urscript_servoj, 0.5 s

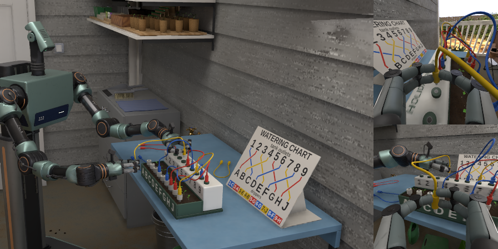R joints 38 11 61 96 -72 5, 699 -120 142, 40 92 0, 91 -39 10, 5, tips 0 -13 129, 12 8 130, -12 11 130. L joints 48 -10 57 32 -34 46, 844 41 170, 88 -44 -19, -46 -88 -9, 5, tips 0 13 129, 12 -9 130, -12 -10 131. Torso joints 659. Base. Camera 1704 -1625 842, -44 85 -28, 89 46 2
servoj([0.6701, 0.1942, 1.0638, 1.6706, -1.2644, 0.0794]) # right
rq_move(244) # right
set_thumb([0.000, -0.013, 0.129]) # right
set_index([0.012, 0.008, 0.130]) # right
set_middle([-0.012, 0.011, 0.130]) # right
servoj([0.8402, -0.1804, 0.9996, 0.5655, -0.5867, 0.8029]) # left
rq_move(244) # left
set_thumb([0.000, 0.013, 0.129]) # left
set_index([0.012, -0.009, 0.130]) # left
set_middle([-0.012, -0.010, 0.131]) # left
set_torso([0.659])
set_base([0.000, 0.000, 0.0000])

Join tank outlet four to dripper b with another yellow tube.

servoj([0.6712, 0.1904, 1.0674, 1.6655, -1.2631, 0.0849]) # right
rq_move(255) # right
set_thumb([0.000, 0.000, 0.121]) # right
set_index([0.012, -0.001, 0.125]) # right
set_middle([-0.012, 0.000, 0.124]) # right
servoj([0.8377, -0.1777, 1.0046, 0.5676, -0.5903, 0.8033]) # left
rq_move(255) # left
set_thumb([0.000, 0.000, 0.120]) # left
set_index([0.012, 0.001, 0.123]) # left
set_middle([-0.012, 0.001, 0.124]) # left
set_base([0.000, 0.000, 0.0001])
